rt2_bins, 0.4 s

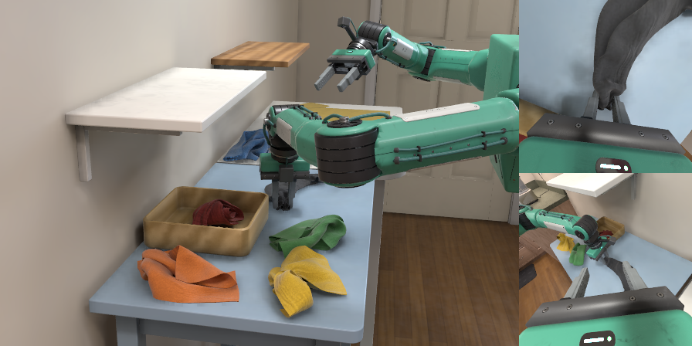R 516 -134 1064, 45 72 -53, 82 -57 -9, 64. L 599 52 814, 5 -16 -99, -96 -28 0, 24. Base. Camera 376 1408 1328, 19 -93 -31, -98 -21 1

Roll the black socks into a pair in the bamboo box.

0 128 128 128 128 128 128 106 129 127 128 128 128 128 239 128 128 128
